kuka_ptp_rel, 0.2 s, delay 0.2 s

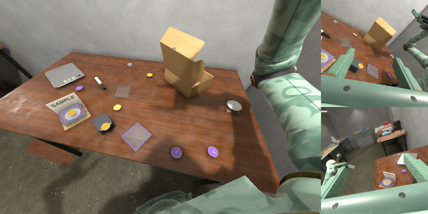R joints 91 37 -23 133 -123 75 13, 464 -59 440, 46 88 -7, 88 -47 -9, 110. L joints 3 47 55 125 -76 90 -42, 410 345 264, 51 -86 -10, -76 -50 41, 76. Torso joints 152. Base. Camera 229 -23 424, 59 -19 -79, -31 -95 0

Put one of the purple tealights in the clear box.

R: PTP_REL {A1 0.03, A2 0.01, A3 0.03, A4 0.05, A5 0.00, A6 0.02, A7 0.04}
L: PTP_REL {A1 3.66, A2 6.38, A3 -9.73, A4 -1.77, A5 -4.30, A6 -7.93, A7 4.55}
